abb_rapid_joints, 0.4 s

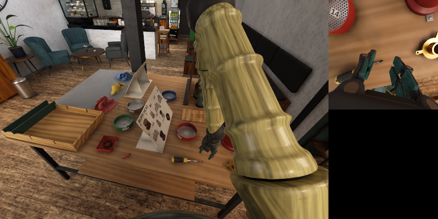R joints 126 2 -21 132 -43 18 -91, 507 -397 97, 13 -9 -99, -85 -52 -6, 48. Torso joints 760. Base. Head -16 40. Camera 131 -23 818, 74 -21 -64, -27 -96 0
MoveAbsJ [126.4,1.6,-20.7,132.3,-43.1,17.7,-91.4], vmax, fine, tool0;
g_MoveTo 47.7;
Set_torso [759.8];
Set_base [0.0,0.0,0.0];
Set_head [-15.9,40.0];

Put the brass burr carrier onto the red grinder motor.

MoveAbsJ [112.9,-6.8,-38.5,138.2,-33.7,48.0,-111.4], vmax, fine, tool0;
Set_torso [758.2];
Set_base [-0.1,0.1,0.0];
